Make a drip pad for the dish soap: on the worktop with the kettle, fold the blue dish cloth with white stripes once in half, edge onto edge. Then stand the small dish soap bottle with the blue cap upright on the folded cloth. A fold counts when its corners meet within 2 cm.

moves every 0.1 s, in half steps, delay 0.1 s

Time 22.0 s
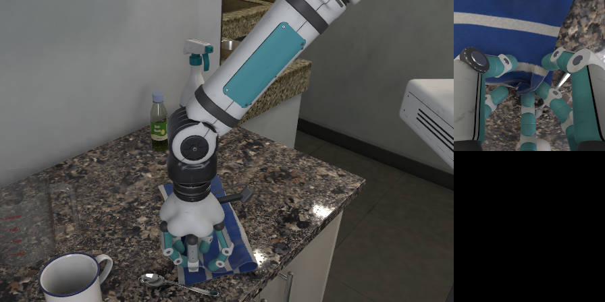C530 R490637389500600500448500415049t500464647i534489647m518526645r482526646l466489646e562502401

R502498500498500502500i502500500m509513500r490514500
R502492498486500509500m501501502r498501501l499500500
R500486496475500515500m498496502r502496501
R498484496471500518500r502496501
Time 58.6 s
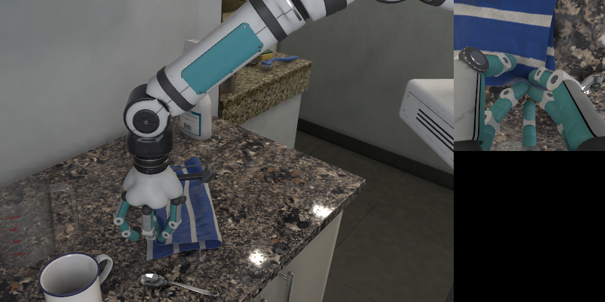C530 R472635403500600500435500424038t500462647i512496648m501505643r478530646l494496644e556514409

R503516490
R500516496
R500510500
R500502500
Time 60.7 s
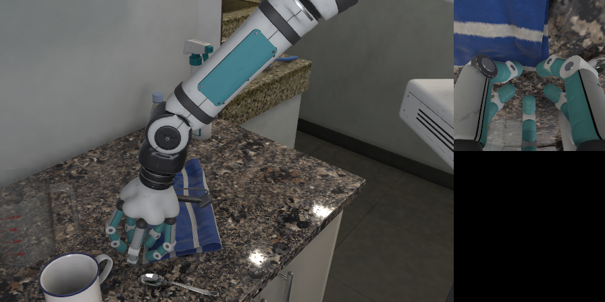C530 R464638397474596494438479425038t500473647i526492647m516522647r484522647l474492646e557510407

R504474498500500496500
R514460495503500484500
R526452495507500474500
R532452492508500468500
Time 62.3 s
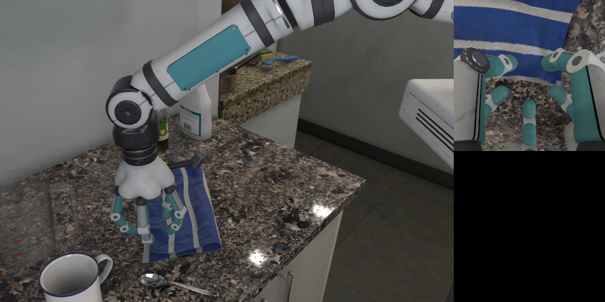C530 R469636408510599501443507418058t500463647i535489647m522530647r478530647l464488646e554524411

R500520506502498496500
hold
hold
hold
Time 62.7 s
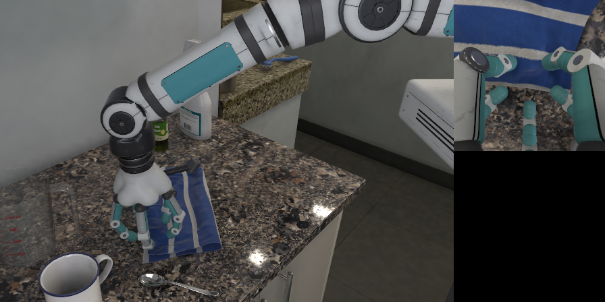C530 R469638409512599501444508418059t500463647i536488647m522530647r478530647l464488646e553528411

R502504500
R502510500498500502500
R504512502
R504508502498500502500
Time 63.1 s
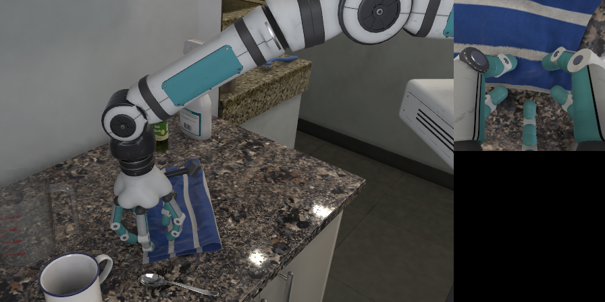C530 R469640409511599501444507418058t500463647i536488647m522530647r479530647l464488646e553529412

hold
hold
R506502498t500499500i501500500m501501500r498502500l499500500
R508502496500502500500t500495500i504499500m503504500r496505500l496499500
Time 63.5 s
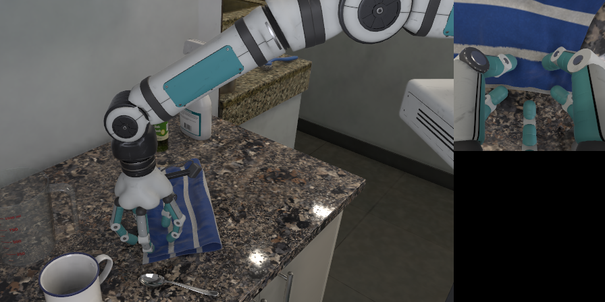C530 R469640409510599500443506418059t500462647i536488647m522530647r478530646l464488646e553529412

R508500496502504500500t500493500i507498500m504506500r494509500l493498500
R508500494502504498500r494510501l493498501
R506500494500504498500r495509501
R506500496r496507501l498499500
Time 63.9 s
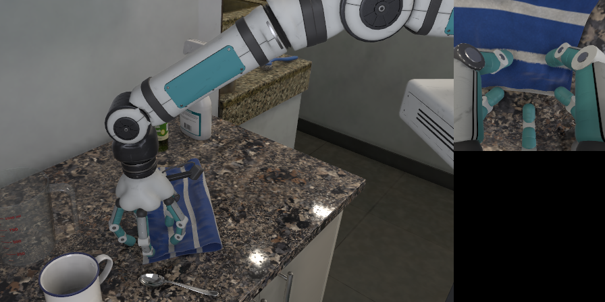C530 R470640408510599500441507420073t500456647i542486647m526536647r473536646l458486647e553528411

hold
R504502498r498505501
Rr498505501
hold
R504502498500500500500
R506502498502500502500r499505502
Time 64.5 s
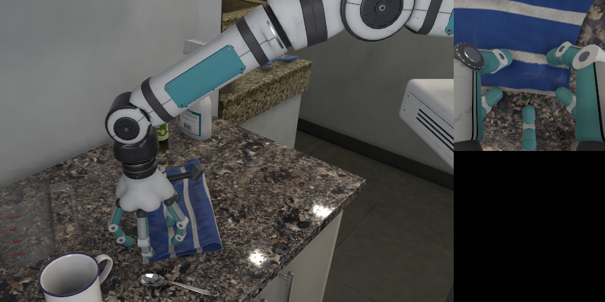C530 R470640407510600500441506420074t500455647i543486647m526536647r472537646l457486647e553528411

R506502498502500504500
R504502500502500502500
R504502500
Rr500504501
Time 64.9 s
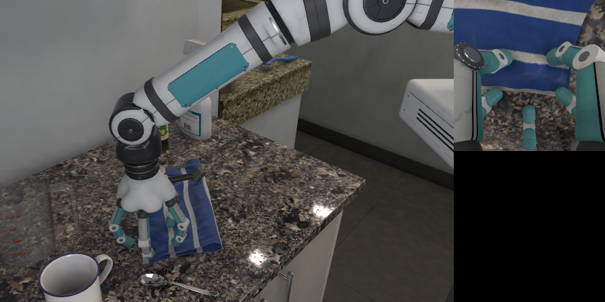C530 R470640407508600502440506420074t500455647i543486647m526536647r473538647l457486647e553526410

hold
Rt500498500i501499500m501501500r499504501l499500500
R506502498t500496500i504499500m503504500r497507501l497499500
R506502496500502500500
R506502494502504500500i503499500r497507501
hold
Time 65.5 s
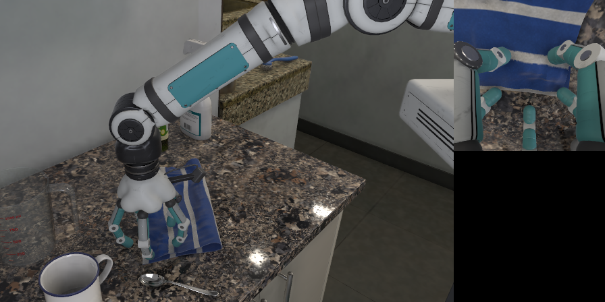C530 R470640407507600502439506421080t500452647i546485647m528539647r472539647l455485647e554525410

R506502498500502498500r497506501l499500500
hold
hold
hold
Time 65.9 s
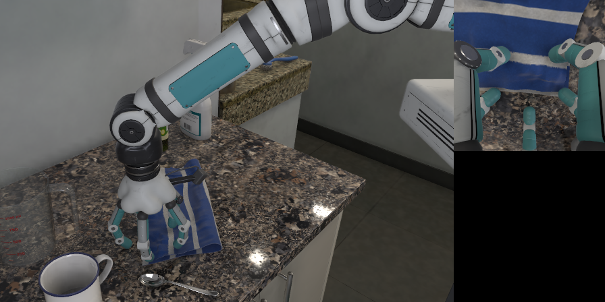C530 R470640406507600502438506422082t500452647i547485647m529539647r470541647l454485647e554525410

R504494500
R504484500r499504501
R502474502500502502500r500501500
R502468504500504504500r502496499
R501462510498508508500
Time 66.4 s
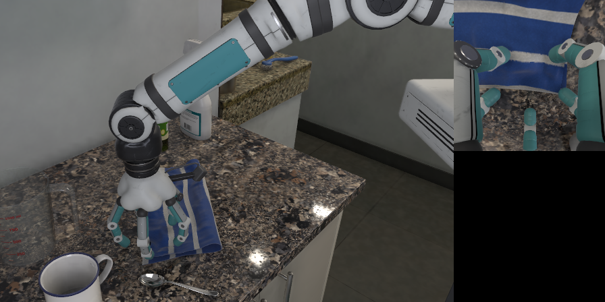C530 R470635406506600502437505422084t500452647i547485647m529540647r470543647l454485647e554520410

R495456516499514510500
R489446525498520508500r501498500
R484440533498524506500
R478438543500528502500r500499500
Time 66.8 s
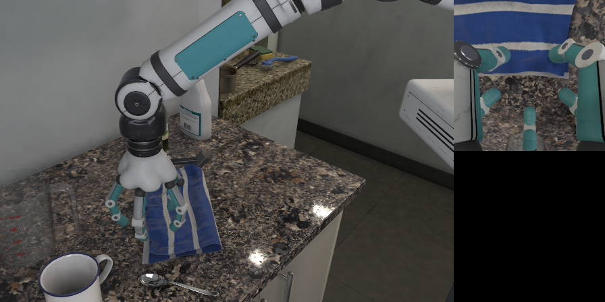C530 R468626410501600500428501430082t500452647i547485647m529540647r471540647l454485647e557511413

R476444545500528500500
R485466529500516500500
R497488510
hold
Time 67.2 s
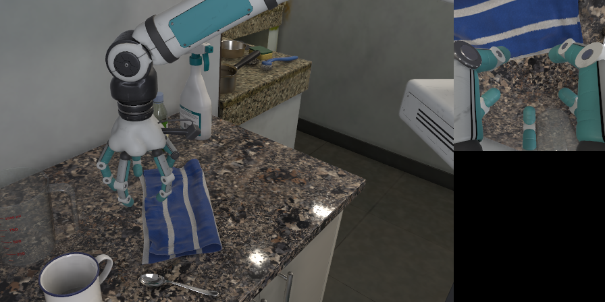C530 R464617418500600500419500442082t500452647i547485647m529540647r471540647l454485647e557511416

hold
hold
R539502514500496500500t500498500i501500500m501501500r499501500l499499500
R573508526500490500500t500495500i504499500m503504500r497504500l495498500
